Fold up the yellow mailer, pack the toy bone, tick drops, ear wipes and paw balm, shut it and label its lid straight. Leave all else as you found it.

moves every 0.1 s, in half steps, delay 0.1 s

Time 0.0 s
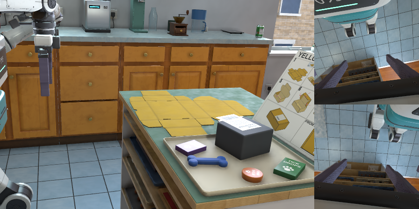C518 R417581512500600500477500597128e385514444 L399582572500600500476500597128e382534643

hold
R500496500 L500496500
R500486500e500486500 L500486500e500486500
R500472500e500470500 L500472500e500470500
R500458500e500460500 L500458500e500460500
R500450500e498458500 L500450500e500456498
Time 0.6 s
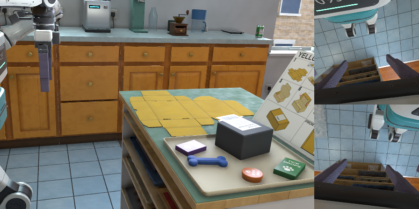C518 R417576512500600500477500597128e385511444 L399578572500600500476500597128e382530643

R500450500e498458500 L500450500e500456498
R500456500e500458500 L500456500e500458500
R500460500e500458500 L500460500e500458500
R500462500e500458500 L500462500e500458500
R500460500e500458500 L500458500e500458500
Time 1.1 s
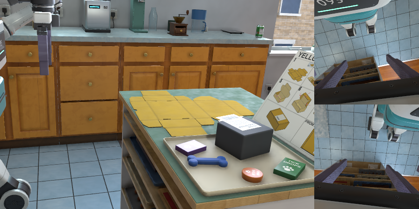C518 R417563512500600500477500597128e385499444 L399565572500600500476500597128e382519642

R500456500e500458500 L500456500e500458500
R500458500e500458500 L500458500e500458500
R500460500e500458500 L500460500e500458500
R500462500e500458500 L500462500e500460500
R500466500e502460500 L500468500e502462502
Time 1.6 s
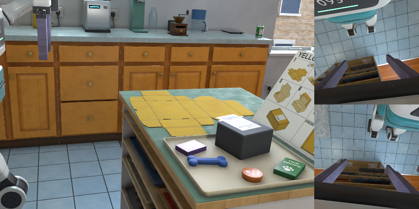C518 R417552512500600500477500597128e385488444 L399553572500600500477500597128e382507643

R500478500e504468497 L500478500e502472502
Le500486502
hold
hold
hold
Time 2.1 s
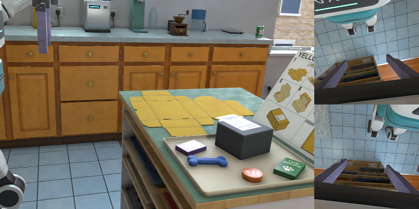C518 R417548512500600500477500597128e385482444 L399550572500600500476500597128e382501643

hold
R500498500500500500479 L541520502493500493479
R500500500500500500460 L584542506488500486460
R500500502500500500460 L598552510484502486460
R500500500500500500460 L598550508484502484460
R500500500500500500461 L598548506485500482460e501544524
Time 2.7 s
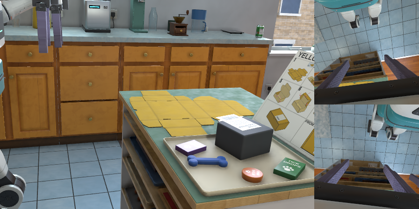C518 R417548512500600500477500597103e385482444 L413557573507599492477509597105e384509647

R500500500500500500460 L598550506485500482460e501540520
R500500500500500500478 L600550508483500482477
R500500500500500500477 L600548508483500482475
L600548508483500482500
R500500500500500500478 L598548508485502482477
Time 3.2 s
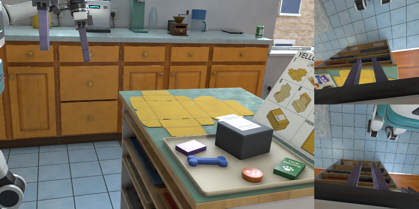C518 R417548512500600500477500597022e385482444 L439570575522595478480527594023e385522652

L598548508485502482500
L592544507486500484500
L557528504490500489500
L520508501
hold
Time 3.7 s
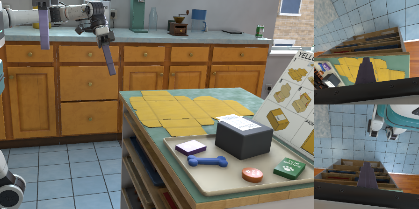C518 R417548512500600500477500597000e385482444 L462582577533588466486540590000e387534652

L500498500500498498500
hold
hold
hold
R502498498
R503496493500504500500
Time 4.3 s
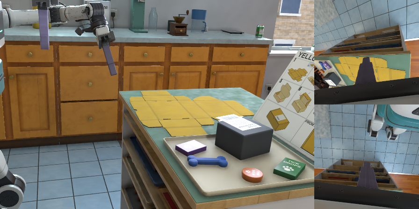C518 R417548512500600500477500597000e385482444 L463582577534588466486541590000e387534652

R506496487502508498500
R508494483504512497500e483506482
R511490476506514497500e479506479
R512488472506518497500e476510473 L500500500
R513490466507522495500e473516467
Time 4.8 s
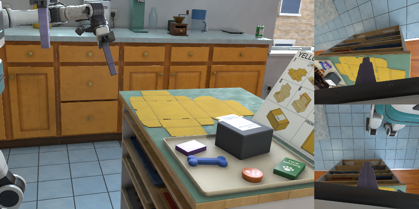C518 R419546508502600503486497599000e382483440 L463582577534588466486541590000e387534652

R515490462510524497500e469520464
R512490458512526496500e466524460
R512490456512528496500e466530458
R512494454514528498500e465538456
R510498454518530499500e467546456
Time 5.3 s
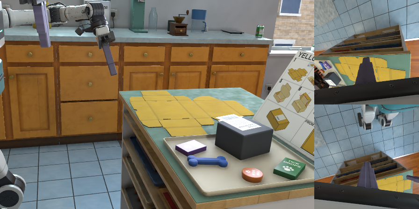C518 R422544496508599513511486598000e374489430 L463582577534588466486541590000e387534653

R508502458520530501500e469552456
R507506463521528503500e476556459
R504510469521526505500e480562462
R503514475521524507500e487568466
R504520485523522509500e496572470
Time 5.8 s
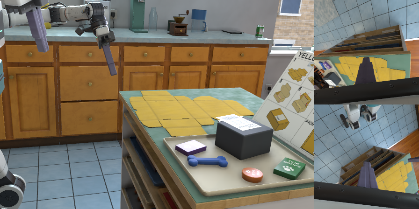C518 R424545486511594531536467587000e366505418 L463582577534588466486541590000e387534653

R504522497524518511500
R503524508522512511500
R503526520520508511500e527574488
R502526530518506514500e538572495
R500524540516502514500e547564501
